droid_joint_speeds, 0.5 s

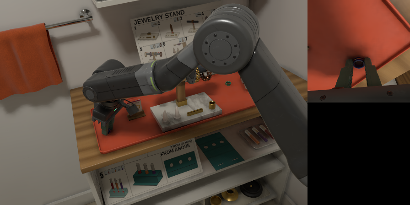R joints -73 48 59 0 56 1, 320 634 20, 9 28 -96, -95 30 0, 21. Torso joints 253. Base. Camera -316 320 569, 81 18 -56, 15 -98 -11

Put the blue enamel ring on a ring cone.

[0.02, -0.29, 0.24, -0.03, 0.05, 0.11, 0.89, 0.000, 0.000, 0.000, 0.000]
